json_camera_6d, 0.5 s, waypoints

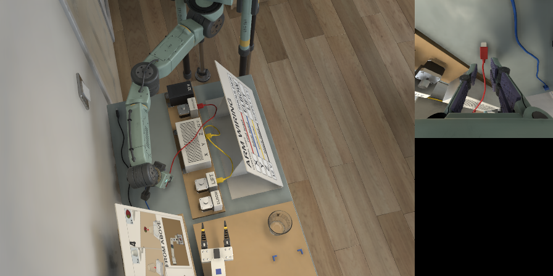R -149 135 1538, 19 9 98, -89 -40 21, 27. Base. Camera 1504, -2 -42 -91
{"arm": {"position": [-0.149, 0.135, 1.538], "rotation": [-0.410, 0.912, -0.001, -0.891, -0.401, 0.213], "gripper": 0.027}, "base": [0.000, 0.000, 0.000]}

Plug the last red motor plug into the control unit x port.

{"arm": {"position": [-0.152, 0.151, 1.562], "rotation": [-0.375, 0.922, 0.100, -0.898, -0.388, 0.210], "gripper": 0.027}, "base": [0.000, 0.000, -0.001]}
